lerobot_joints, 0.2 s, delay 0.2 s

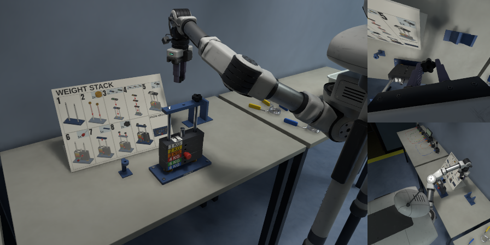R joints -65 114 84 71 69 104 -32, 756 252 273, -2 0 -100, 37 -93 0, 33. Torso joints 621. Base. Camera -92 843 652, 70 -52 -49, -57 -82 4
{"j1.pos": -64.5, "j2.pos": 113.9, "j3.pos": 83.5, "j4.pos": 70.7, "j5.pos": 68.7, "j6.pos": 104.4, "j7.pos": -32.1, "grip.pos": 30, "t1.pos": 621.1, "forward.pos": 0.0, "left.pos": 0.0, "turn_left.pos": 0.0}

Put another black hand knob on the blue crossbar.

{"j1.pos": -82.6, "j2.pos": 113.9, "j3.pos": 74.9, "j4.pos": 82.4, "j5.pos": 67.5, "j6.pos": 106.4, "j7.pos": -61.0, "grip.pos": 1, "t1.pos": 621.4, "forward.pos": -0.1, "left.pos": 0.0, "turn_left.pos": 0.0}
